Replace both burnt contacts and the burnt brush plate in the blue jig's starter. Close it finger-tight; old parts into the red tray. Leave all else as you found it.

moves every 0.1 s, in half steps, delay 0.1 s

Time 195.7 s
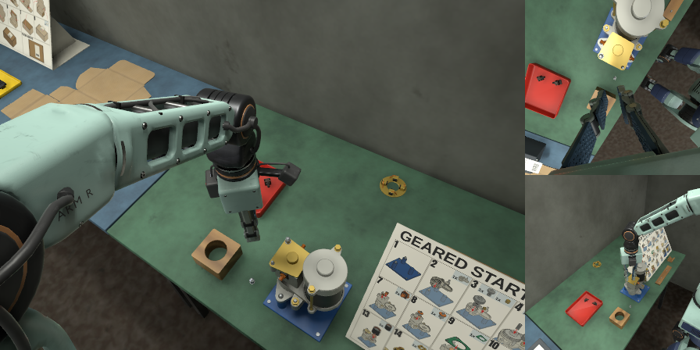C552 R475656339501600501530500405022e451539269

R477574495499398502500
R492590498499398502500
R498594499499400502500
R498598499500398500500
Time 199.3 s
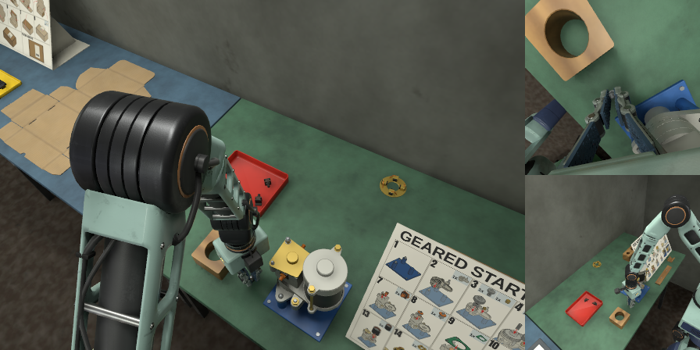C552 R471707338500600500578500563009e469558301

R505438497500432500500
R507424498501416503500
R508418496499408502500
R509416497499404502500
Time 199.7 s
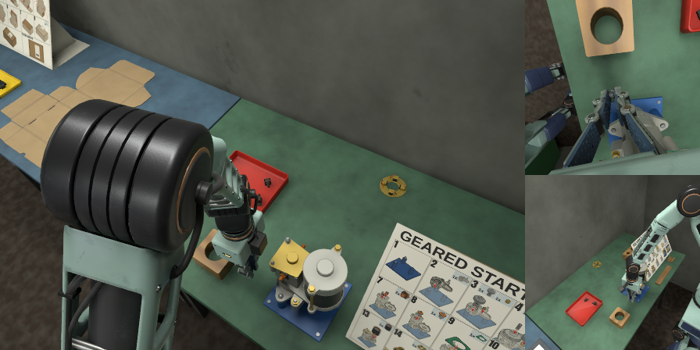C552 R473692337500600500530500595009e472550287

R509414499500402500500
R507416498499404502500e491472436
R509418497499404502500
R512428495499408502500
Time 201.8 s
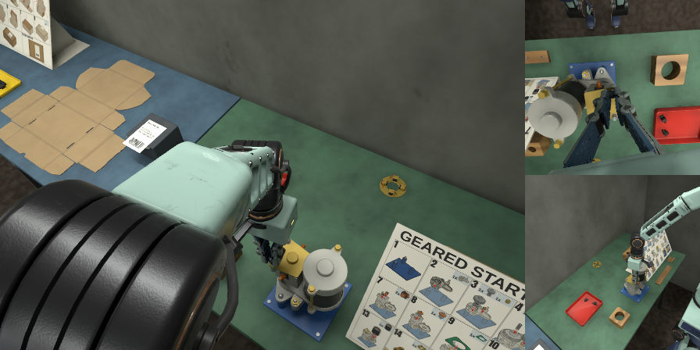C552 R486671332500600500408500540009e477544266

R499510502
R500510500
R502510501
R500508500
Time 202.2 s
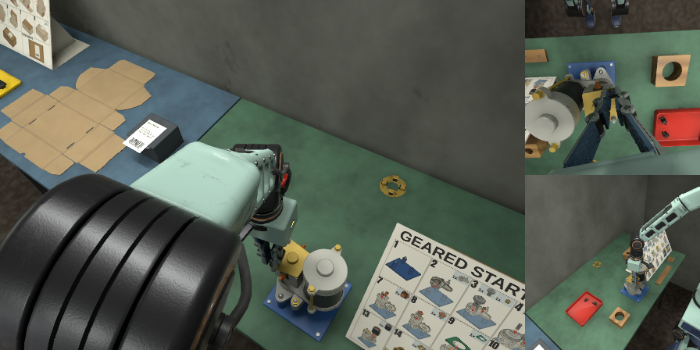C552 R486673332500600500408500539009e478545268

R500506500
hold
hold
R500504500
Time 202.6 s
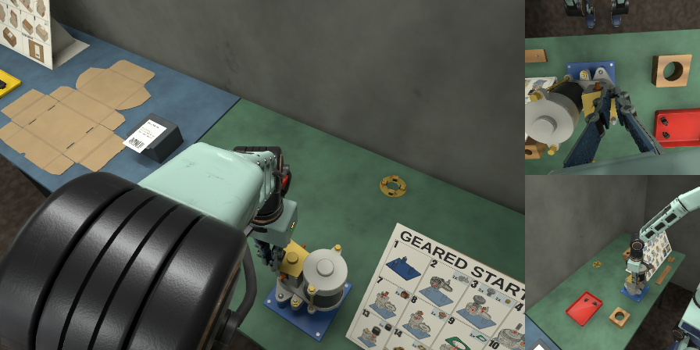C552 R486674333500600500408500540009e479545268

R500504500500504500500
R500504500500524500500
R500506500501550498500
R500506500499582497500
R500506500498606499500
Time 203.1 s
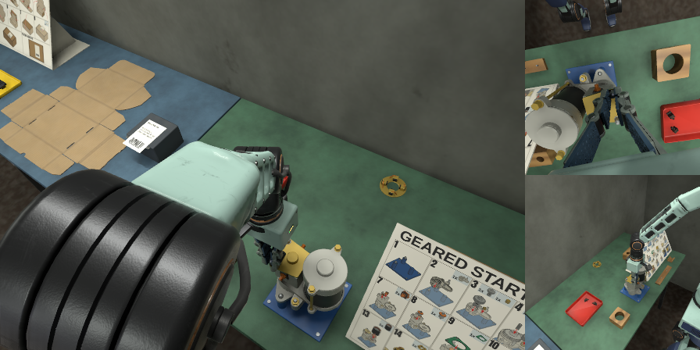C552 R486674333500600501422500562010e476544269

R500506500500616500500
R500506500500618500500
R500506500498618499500
R500506500498618499500
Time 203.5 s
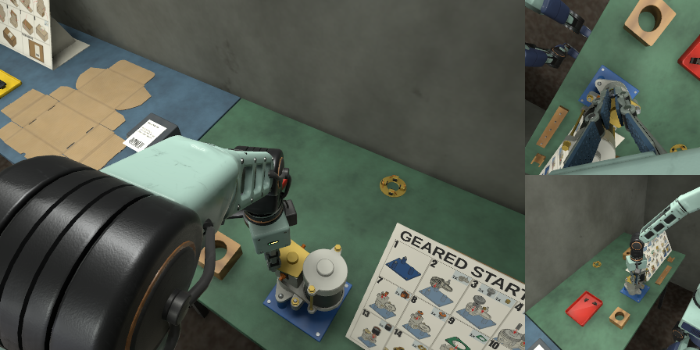C552 R486674332500600500496500600009e471543271

R500506500498618499500
R500506500501620498500
R499506502501618498500
R499506502498616499500
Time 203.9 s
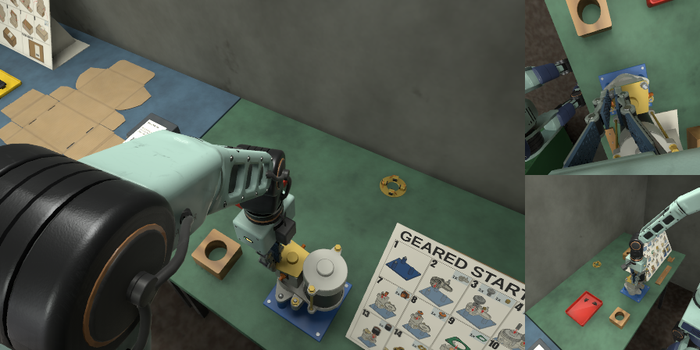C552 R486674332500600501575499566010e467542273

R501506503498616499500
R501506503500620500500
R501506503501620498500
R501506503501620498500
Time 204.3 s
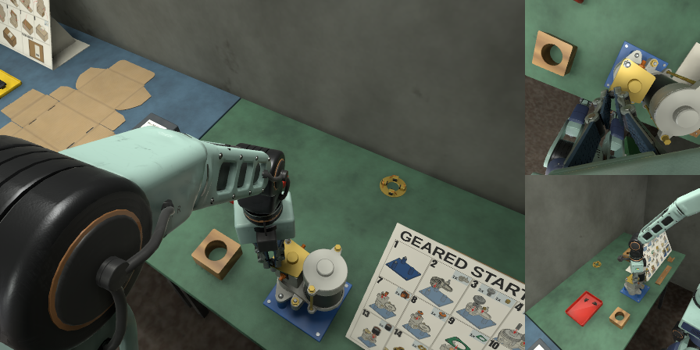C552 R486674332500600500599500485009e464542275

R501506503500618500500
R502506501500618500500
R502506501501618498500
R502506501499616497500
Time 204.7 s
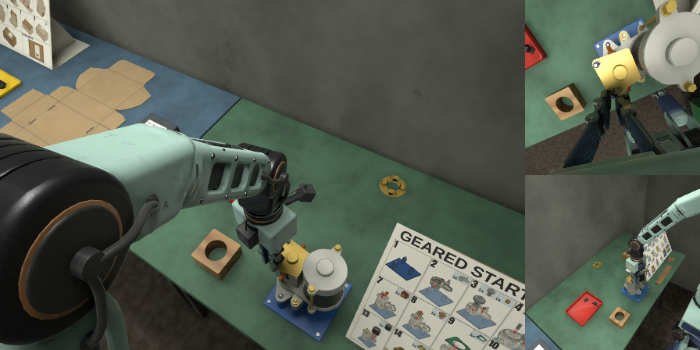C552 R486674332500600500551500414009e461542276

R502506501498620499500
R502506501500618500500
R502506501501618498500
R502506501499618497500
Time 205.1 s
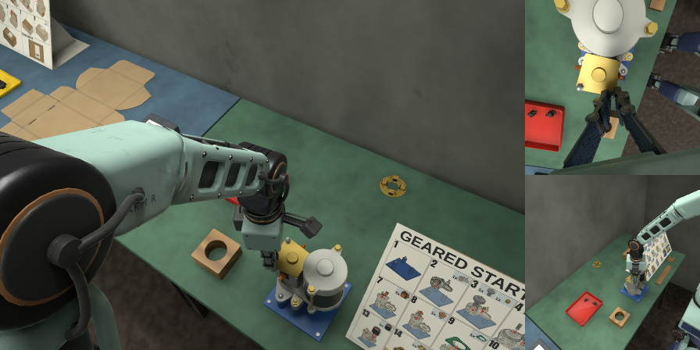C552 R486674333500600501466500406009e457542277

R503506499498618499500
R503506499500616500500
R503506499499592497500
R503506499499568497500
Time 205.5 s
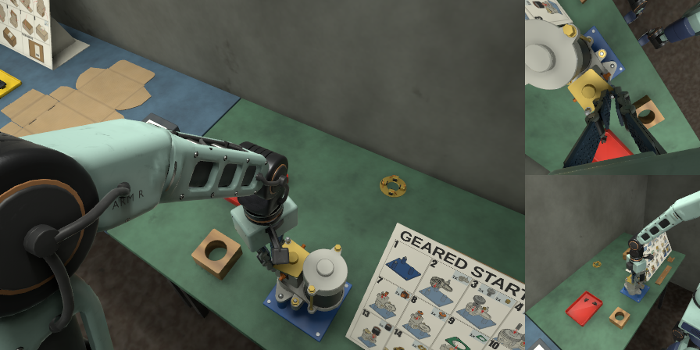C552 R486674333499600501407500463009e454543279

R503506499498538499500
R503504499500514500500
hold
hold
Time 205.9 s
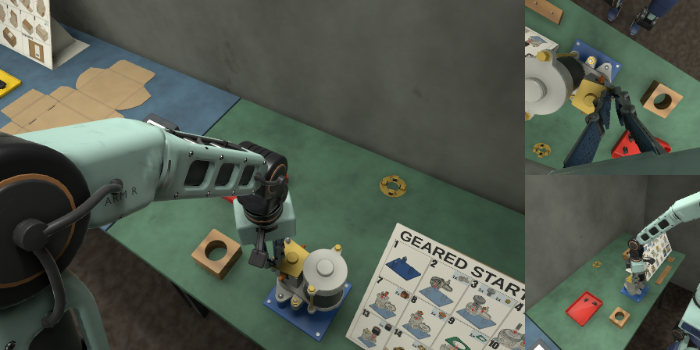C552 R486674333500600500401500486009e454543279

R500500500
hold
hold
hold
R500500500500500500510
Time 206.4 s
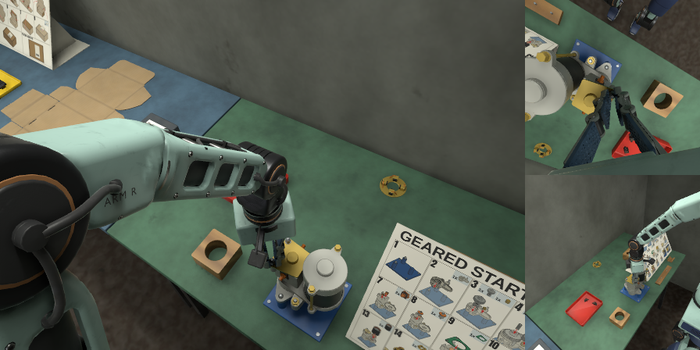C552 R486674333500600500401500486009e454543279

R500500500500500500507
hold
hold
R500500500500498500500
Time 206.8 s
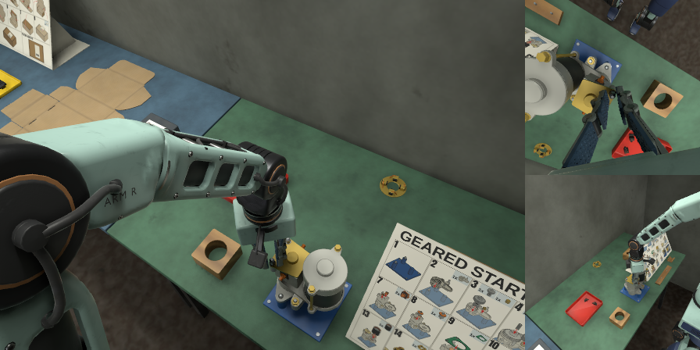C552 R486674333500600500401500486017e454543279

R502500501500466500500
R502500501500426500500
R500500500500398500500
R500500500499386502500
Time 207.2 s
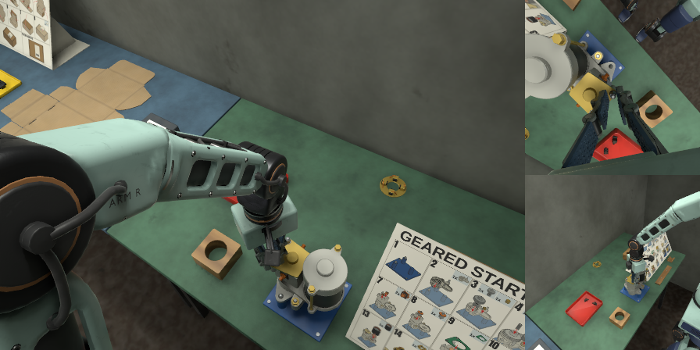C552 R487674333500600500413500451017e455543279

R501500498499382502500
R500502500501382503500
R500502500502382501500
R500500500500382500500
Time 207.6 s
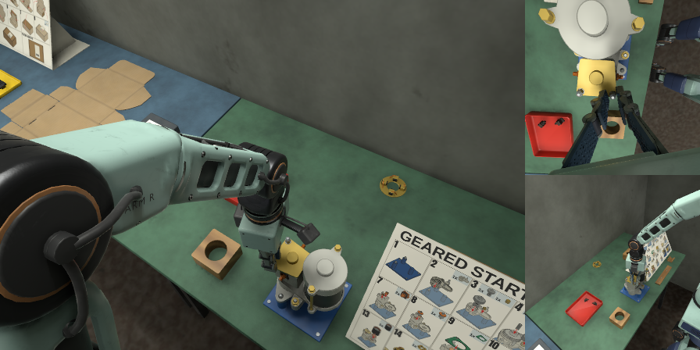C552 R487674333500600500494500400017e459542277

R500500500499380502500
R500500500499380502500
R500500500502380501500
R500500500502382501500
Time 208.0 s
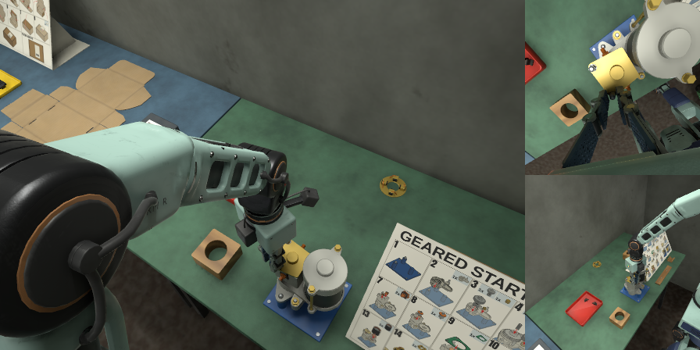C552 R486674333500600500575500433017e462542275

R500500500499382502500
R500500500499382502500
R500500500500382500500
R500500500500382500500
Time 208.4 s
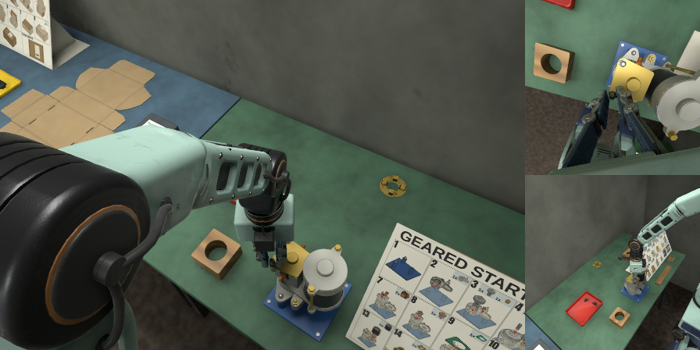C552 R487674333500600500599500516017e465542274

R500500500500382500500
R500500500501382503500
R500500500501380503500
R500500500500382500500
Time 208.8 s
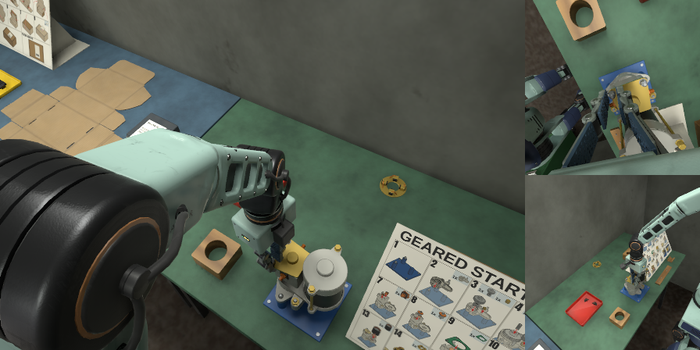C552 R487674332500600500549500587017e469543272

R500500500500380500500
R500500500501382503500
R500500500501388503500
R500500500500398500490
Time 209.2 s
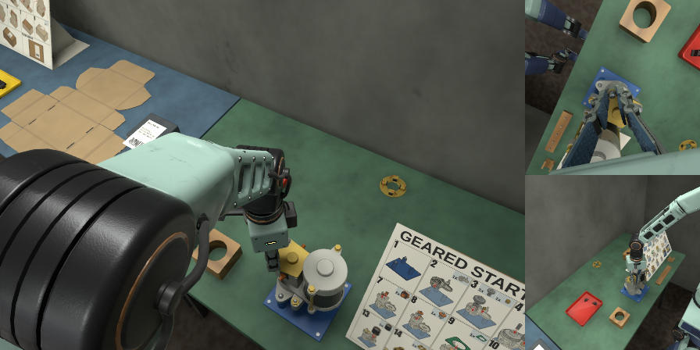C552 R487674333500600500464500593017e473543271

R500500500500432500500
R500500500
hold
hold
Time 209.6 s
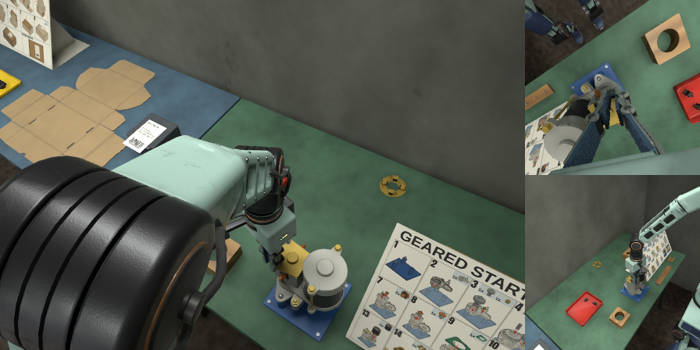C552 R486674333500600500438500579010e474544270

R500500500500534500500
R500500500501574498500
R500502500501602498500
R500502500498614499500
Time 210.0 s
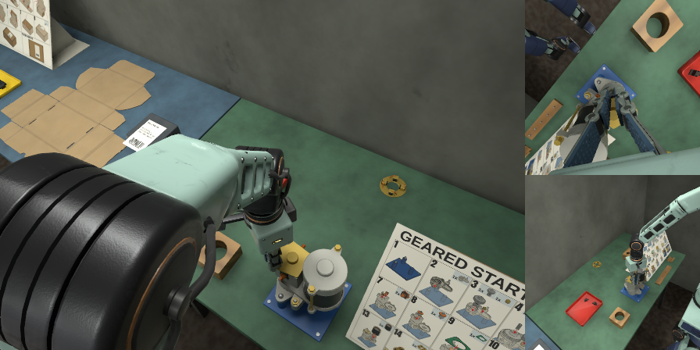C552 R486674332500600500481500598009e471543271

R500502500498618499500
R500502500498620499500
R500502500501620498500
R499502502501618498500
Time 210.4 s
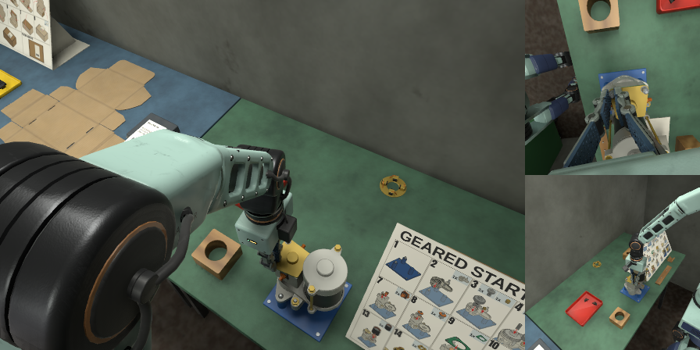C552 R486674332500600500556500583009e469543273

R499502502498620499500
R499502502498620499500
R501502503501618498500
R501502503501620498500
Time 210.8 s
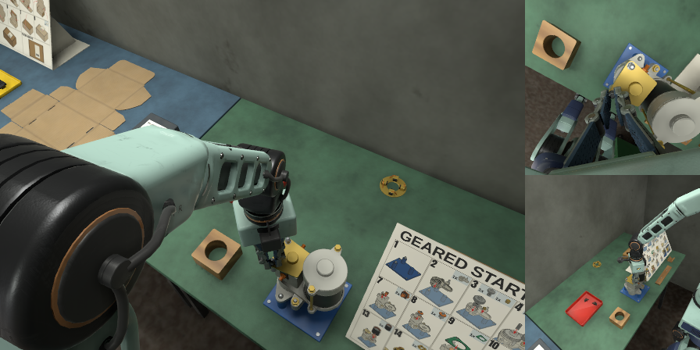C552 R486674332500600500600500497010e464542275

R501502503500618500500
R501502503500618500500
R502502501501620498500
R502502501499618497500
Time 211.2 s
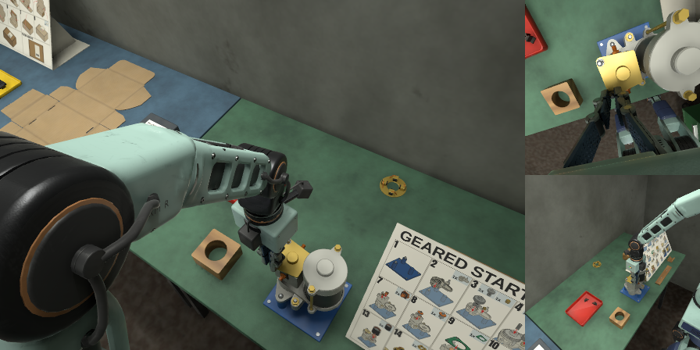C552 R486674332500600500560500420009e461542276

R502502501499618497500
R502502501501618498500
R502502501501620498500
R502502501500620500500
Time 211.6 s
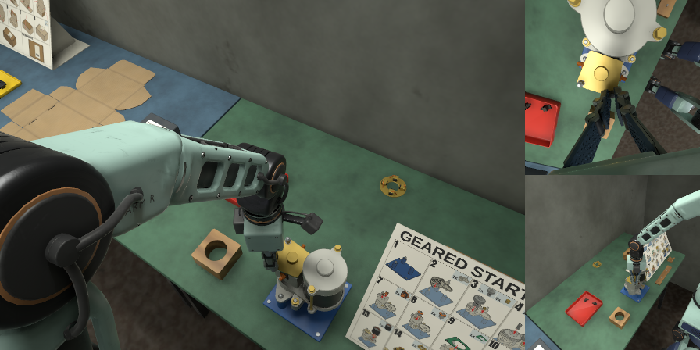C552 R486674333500600500475500403009e458542277

R502502501498618499500
R503502499499620497500
R503502499499612497500
R503502499501600498500
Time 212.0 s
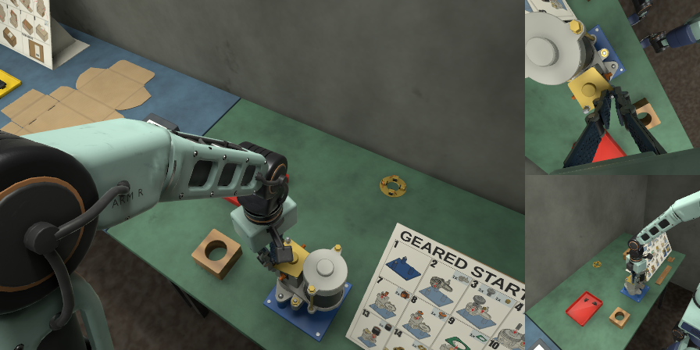C552 R486674333500600500410500457009e455543279

R503502499500566500500
R503502499498526499500
hold
hold
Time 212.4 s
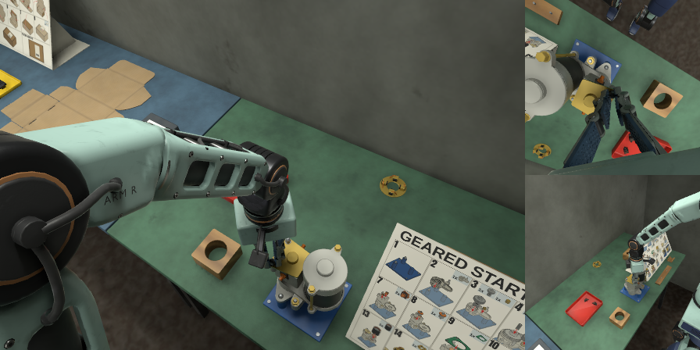C552 R486674333500600500401500486009e453543280

R503502499500500500507
hold
hold
R498500499
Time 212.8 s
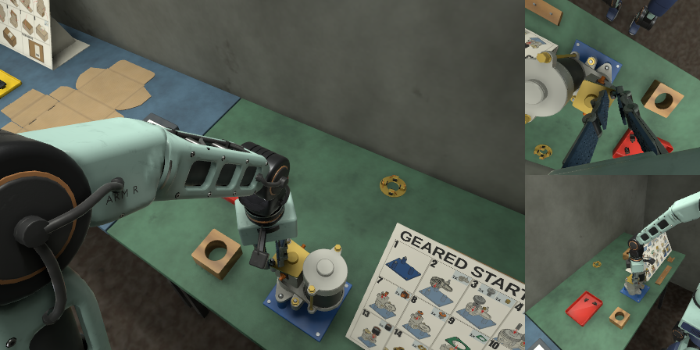C552 R487675332499600500401499487017e454543280

R498500499501496498500
R500500500500464500500
R499500502500426500500
R500500500500400500500
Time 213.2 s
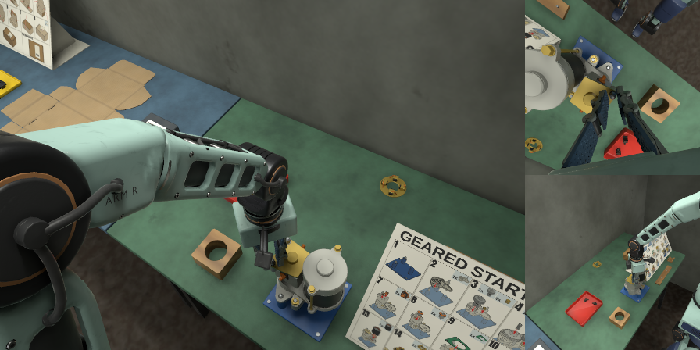C552 R486675332500600500405500468017e454543280

R500500500501386503500
R500500500501382503500
R500500500500382500500
R498498499500380500500
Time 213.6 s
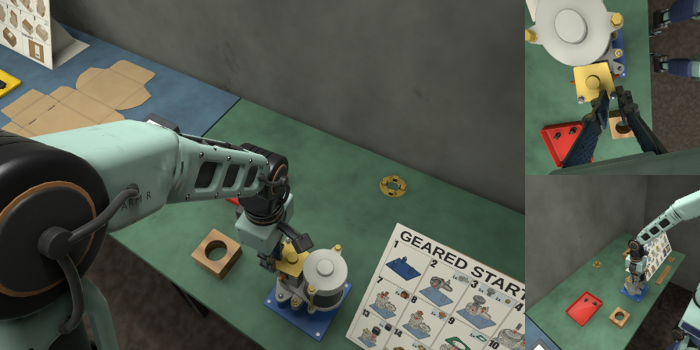C552 R486675332500600500472500404017e458542278

R500498500499380502500
R502500501499382502500
R500502500501382503500
R500500500502380501500
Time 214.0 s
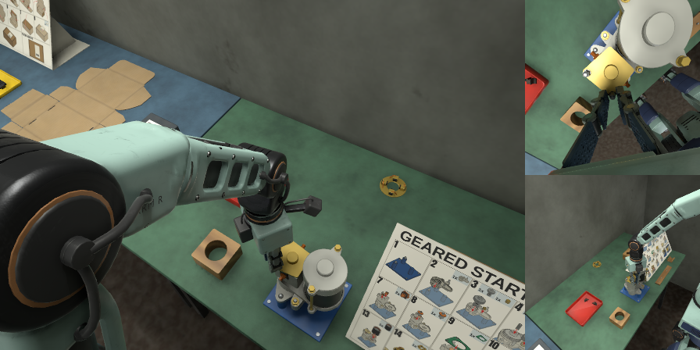C552 R486675333500600500558500419017e461542276

R500500500500384500500
R500500500500380500500
R500500500499380502500
R500500500499380502500
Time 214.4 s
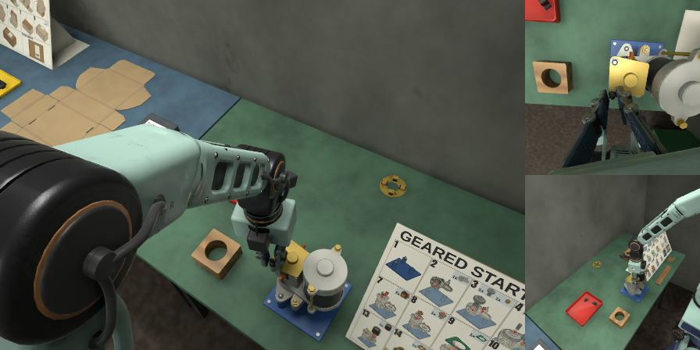C552 R486675332500600500600500494017e464542275

R500500500499380502500
R500500500502380501500
R500500500502382501500
R500500500500382500500
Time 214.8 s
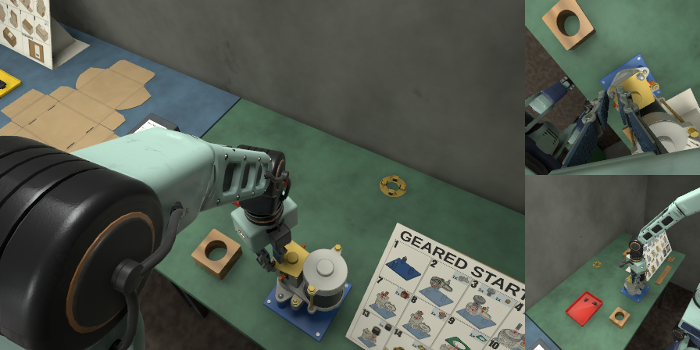C552 R486675332500600500567500574017e467543273

R500500500499382502500
R500500500499382502500
R500500500502382501500
R500500500502388501500
